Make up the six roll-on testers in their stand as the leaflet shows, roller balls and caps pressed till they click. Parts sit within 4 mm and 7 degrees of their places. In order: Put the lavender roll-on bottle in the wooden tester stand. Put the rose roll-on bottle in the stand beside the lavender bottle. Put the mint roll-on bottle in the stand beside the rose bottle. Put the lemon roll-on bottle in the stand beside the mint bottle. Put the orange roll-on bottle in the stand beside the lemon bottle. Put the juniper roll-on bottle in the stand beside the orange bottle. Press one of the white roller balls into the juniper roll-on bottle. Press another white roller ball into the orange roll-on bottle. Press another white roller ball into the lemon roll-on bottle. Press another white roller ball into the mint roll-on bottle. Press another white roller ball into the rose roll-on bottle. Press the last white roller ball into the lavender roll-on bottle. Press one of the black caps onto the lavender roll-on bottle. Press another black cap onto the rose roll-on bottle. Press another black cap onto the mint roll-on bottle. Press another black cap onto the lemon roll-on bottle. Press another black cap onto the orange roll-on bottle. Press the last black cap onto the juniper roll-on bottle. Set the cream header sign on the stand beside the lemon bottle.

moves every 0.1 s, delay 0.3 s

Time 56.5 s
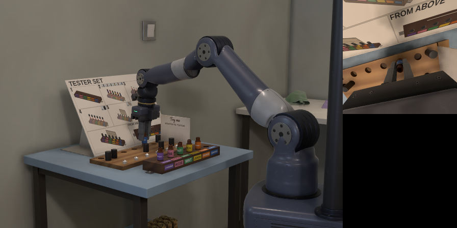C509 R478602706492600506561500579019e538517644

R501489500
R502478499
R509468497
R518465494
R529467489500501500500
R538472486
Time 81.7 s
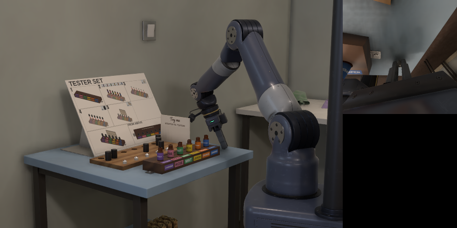C509 R555609704538592493517500599012e561504647

R500504500
R500505500
R500499499
hold
hold
hold
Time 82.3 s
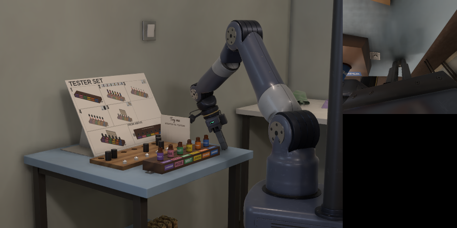C509 R554610704538592493517500599012e561505648

hold
hold
R500500500500500500514
hold
hold
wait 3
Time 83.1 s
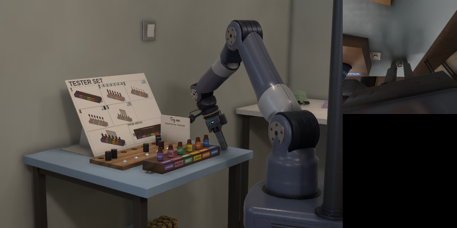C509 R554610704538592493517500599026e561505648

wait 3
R500497500501500506500
R500495500503500513500
R500495499503500517500
R499496499503500518500
R499497500503500519500
R500497500503500517500
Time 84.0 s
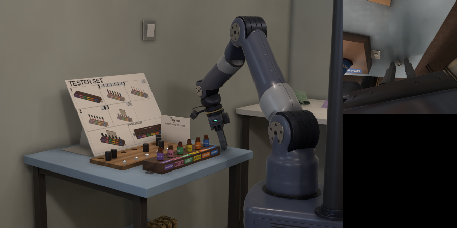C509 R554609704523597496516500599026e566500645

R500498500502500511500
hold
hold
hold
hold
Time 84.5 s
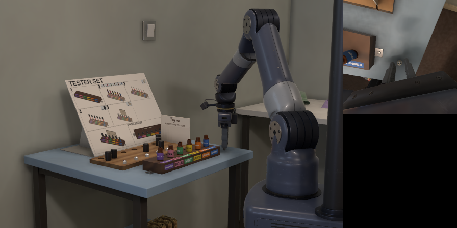C509 R554608704500600500517500599026e573496641

hold
R500501499
R500503499500500500474
hold
hold
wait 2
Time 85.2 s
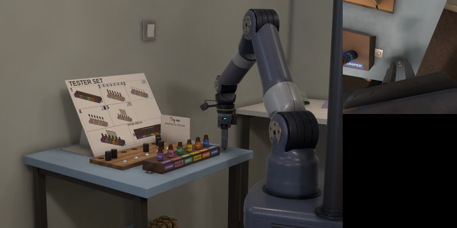C509 R554609704500600500517500599014e573496642

hold
R500489499
R499476498500501500500
R496463495500505500500
R492455491500509500500
R486453485500512500500
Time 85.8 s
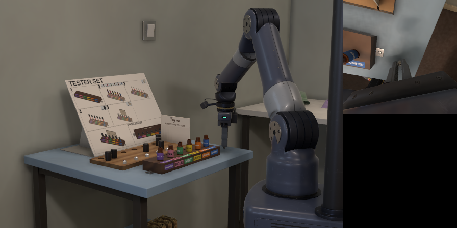C509 R553604704500600500517500599012e573495639

R481456479499512500500
R474466473499512500500
R471478469499512500500
R473497471500510500500
R478512476500508501500
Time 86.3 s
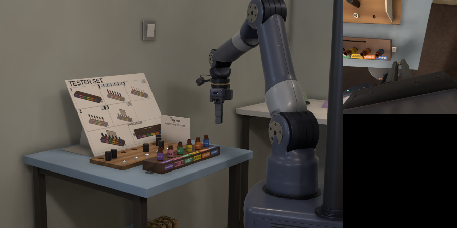C509 R545581694500600500537500593012e574487624

R488518487499506501500
R495516495
R499509499500501500500
hold
R501500500
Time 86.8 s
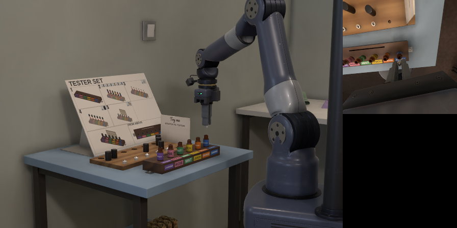C509 R535586685500600500549500587012e571486621

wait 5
R500501500
R500503500
R500505500
R500505500
R500505500
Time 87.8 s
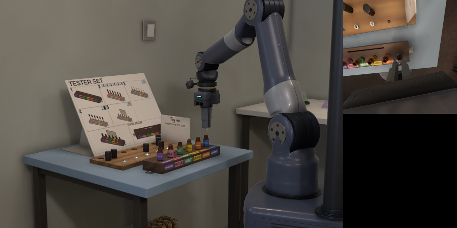C509 R535587685500600500549500587012e571486621

R501506499
R501506499
R500505500
R500505500
R500505500
